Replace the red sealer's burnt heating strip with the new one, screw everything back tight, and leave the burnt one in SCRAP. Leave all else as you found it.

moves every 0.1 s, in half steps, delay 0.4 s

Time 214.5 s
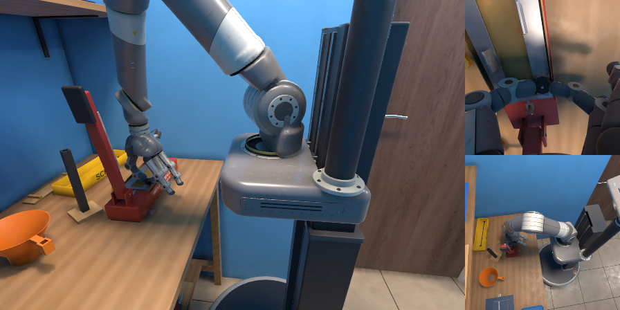C525 R430609426500600500591500460018t500478657i530602673m500519660r470608671e464460379

R498502498500486500500t500496500m500503500r500499501
R500502500500448500500m500503500r500501500
R500500502500426500500t500497500
R500498502500420500500i500505497r500504497
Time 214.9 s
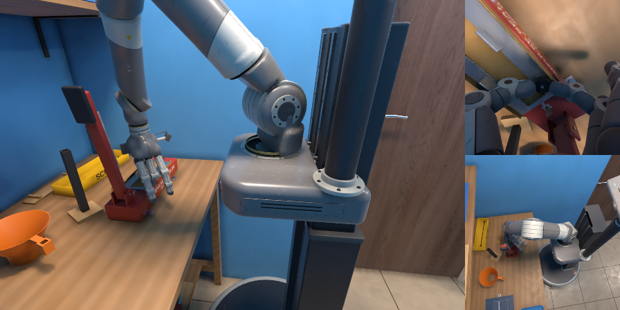C525 R430609426500600500561500420020t500478657i530602673m500521660r470606671e462463373

R500498502500420500500t500505501i500521485m500495500r500517486
R500500500500420500500
R500500502500438500500m500495500
Rt500501499i500504496m500496498r500509493
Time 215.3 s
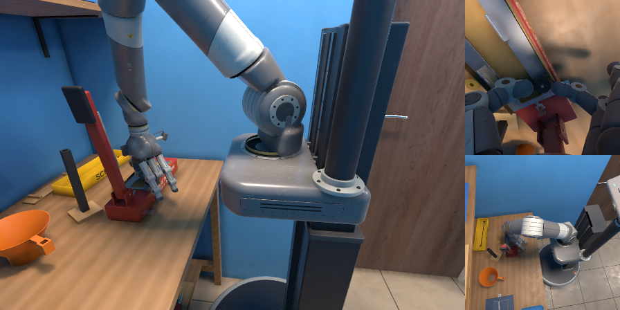C525 R429609425500600500582500443026t500474657i530604672m500524660r470608670e463461376

R500500500500516500500t500506495i500498502m500487492r500503497
R500500498500552500500t500512492i500494505m500479487r500497502
R500500498500574500500i500492506m500479488r500492506e489510474
R500500498500580500500t500512494i500492506r500492506
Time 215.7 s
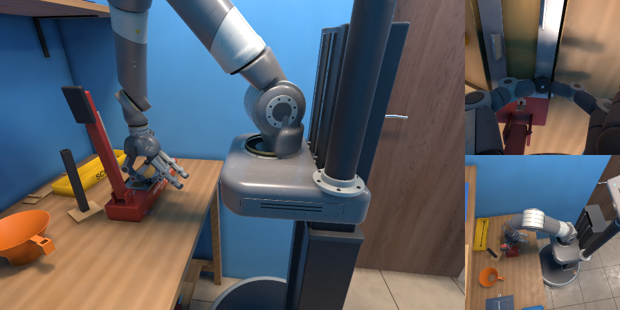C525 R430609426500600500600500497021t500477658i530623658m500521661r470618663e466458383

R500500498500580500500t500507497i500499501m500488495r500498502
R500500498500580500500t500501500i500505496m500499500r500504497
R498500498500564500500t500498500m500501500r500506495
Rt500497500i500504497m500503500
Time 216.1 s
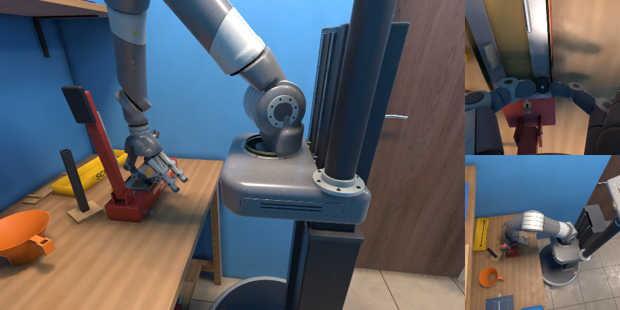C525 R430609426500600500594500466018t500478657i530619662m500520659r470618662e464460380

R500502500500480500500t500497500r500502498
R502502502500430500500
R502500502500400500500m500501500
R500500502500392500500t500499500i500501499m500501500r500502499
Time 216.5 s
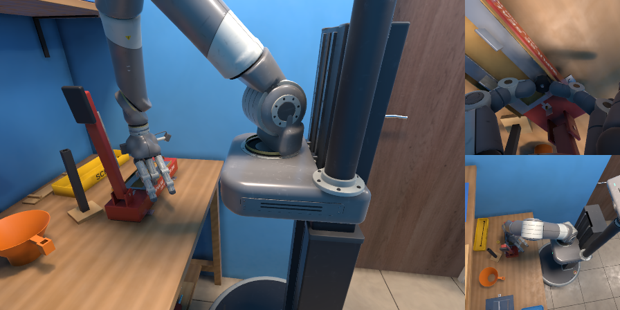C525 R429609425500600500564500423019t500478657i530618662m500520660r470617663e462463372

R500500502500392500500t500499500i500502498m500501500r500503498e519480553
R500500502500392500500t500498500m500501500r500503497
R500498502500392500500i500503497m500501500
R498498500500392500500i500504496r500503497
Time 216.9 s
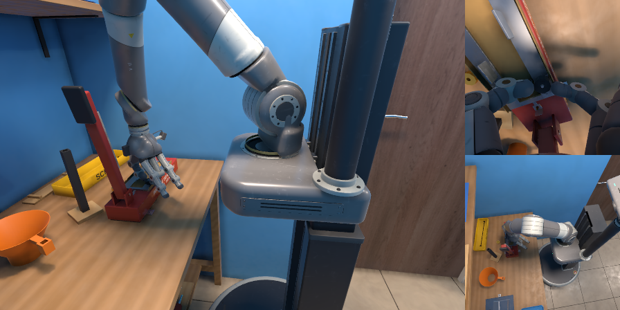C525 R430609425500600500583500444024t500475657i530622660m500523660r470620661e463461378

R498500500500414500500t500499501i500505496
R500500502500458500500r500505496
Rr500505496
Ri500501499
